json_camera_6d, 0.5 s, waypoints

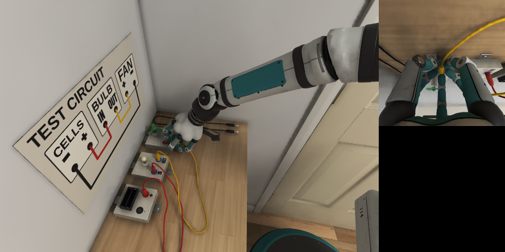R -51 58 713, -47 54 70, -81 4 -58, 21, tips 0 -20 145, 17 -6 145, 10 13 144, -12 16 144, -17 -6 144. Camera 1452, -1 -69 -72
{"arm": {"position": [-0.051, 0.058, 0.713], "rotation": [0.339, 0.842, -0.419, -0.812, 0.037, -0.582], "gripper": 0.021, "thumb": [0.000, -0.020, 0.145], "index": [0.017, -0.006, 0.145], "middle": [0.010, 0.013, 0.144], "ring": [-0.012, 0.016, 0.144], "little": [-0.017, -0.006, 0.144]}}

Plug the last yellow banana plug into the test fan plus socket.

{"arm": {"position": [-0.049, 0.068, 0.722], "rotation": [0.326, 0.855, -0.402, -0.795, 0.018, -0.607], "gripper": 0.021, "thumb": [0.001, -0.019, 0.145], "index": [0.015, -0.005, 0.144], "middle": [0.009, 0.013, 0.144], "ring": [-0.012, 0.016, 0.145], "little": [-0.017, -0.006, 0.144]}}
